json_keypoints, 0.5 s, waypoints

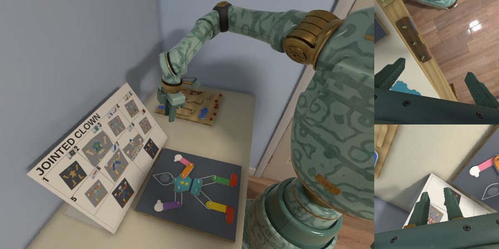R 369 -469 148, 9 -8 -99, 4 100 -7, 27. L 412 119 178, 0 0 -100, 0 100 0, 110. Base. Camera 596 7 603, -39 -61 -69, -85 53 1
{"right": {"points": [357.8, -459.5, 267.6, 367.9, -492.1, 150.1, 369.8, -445.2, 146.7]}, "left": {"points": [412.0, 119.4, 297.9, 411.9, 184.3, 177.8, 411.9, 54.3, 177.9]}, "base": [0.0, 0.0, 0.000]}

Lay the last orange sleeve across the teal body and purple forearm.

{"right": {"points": [311.3, -517.9, 250.2, 311.6, -548.8, 131.9, 325.3, -503.8, 129.6]}, "left": {"points": [411.7, 119.5, 297.8, 411.6, 184.5, 177.8, 411.6, 54.5, 177.8]}, "base": [-0.1, 0.3, 0.001]}
